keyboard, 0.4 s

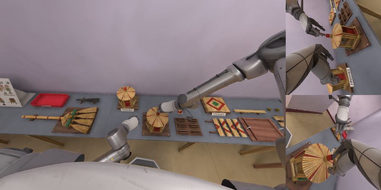R 145 625 352, -7 94 35, -100 -5 -8, 20, tips 14 25 135, 16 75 134, 7 47 80, -11 43 71. L -86 640 289, -31 74 60, -89 0 -46, 42, tips 12 -11 134, 16 -91 136, 7 -47 80, -11 -43 71. Base. Camera 856, 0 77 63, 100 0 0

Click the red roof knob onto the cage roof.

R> d1 f6 index 0 1 1
